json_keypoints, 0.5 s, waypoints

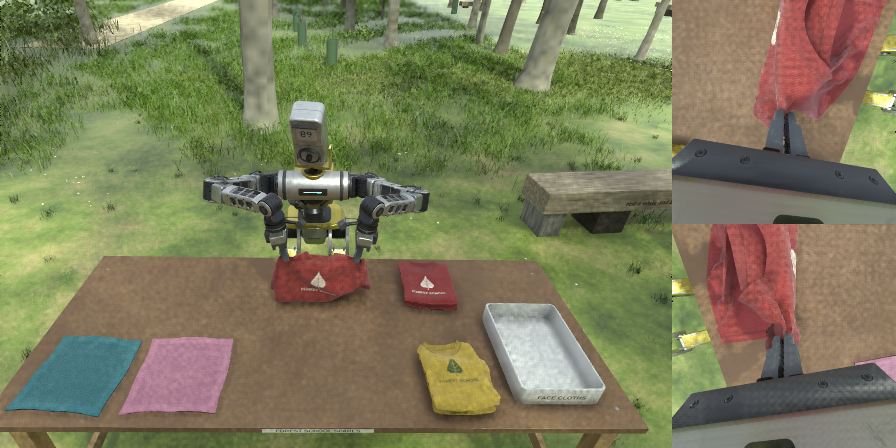R 485 -82 934, 0 19 -98, 100 5 1, 3. L 487 160 932, -1 -19 -98, -100 6 0, 4. Base. Camera 1615 49 1803, -84 3 -54, 2 100 2
{"right": {"points": [485.5, -104.9, 1051.4, 473.5, -82.9, 933.4, 496.8, -81.7, 933.6]}, "left": {"points": [488.0, 182.7, 1049.8, 474.8, 160.6, 932.0, 498.8, 159.3, 932.0]}, "base": [0.0, 0.0, 0.000]}

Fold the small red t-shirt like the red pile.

{"right": {"points": [481.4, -108.2, 1065.9, 471.5, -83.7, 948.5, 491.5, -83.8, 948.5]}, "left": {"points": [485.3, 183.4, 1066.1, 474.7, 158.4, 948.8, 494.7, 158.2, 948.7]}, "base": [-0.5, 0.0, 0.000]}
